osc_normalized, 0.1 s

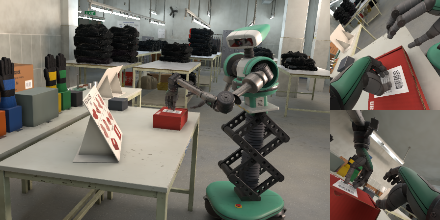R 413 -8 918, 82 -41 -39, 35 -17 92, 63, tips 15 8 124, 21 86 126, 3 86 125, -12 83 122, -27 89 109. L 524 33 881, 1 0 -100, 9 100 1, 21, tips 16 -29 124, 21 -65 125, 4 -65 125, -13 -65 122, -28 -67 110. Base. Camera 853 2026 1305, -13 -97 -21, -99 13 5

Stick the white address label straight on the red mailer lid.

[-0.029, -0.133, 0.031, 0.018, 0.049, 0.043, -0.95, 0.000, -0.029, -0.006, 0.000, 0.036, -0.006, 0.000, 0.037, 0.000, 0.000, 0.028, -0.002, -0.001, 0.021, -0.012, -0.001, 0.004, -0.012, 0.000, 0.000, 0.000, 0.58, 0.000, 0.000, 0.000, 0.000, 0.000, 0.000, 0.000, 0.000, 0.000, 0.000, 0.000, 0.000, 0.000, 0.000, 0.000, 0.000, 0.000, 0.000]
